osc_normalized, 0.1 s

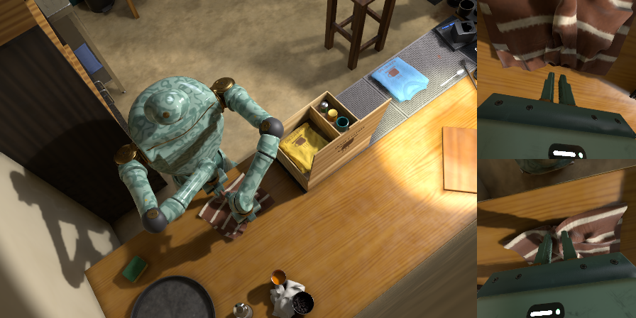R 347 -20 50, 10 1 -100, 0 100 1, 20. L 532 10 61, 1 4 -100, 0 100 4, 10. Base. Camera 1050 -140 1650, -43 15 -89, 59 79 -15

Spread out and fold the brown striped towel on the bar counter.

[0.020, -0.024, 0.048, 0.001, 0.004, -0.014, 0.58, -0.008, 0.043, 0.041, -0.014, -0.001, 0.000, 0.73, 0.000, 0.000, 0.000]
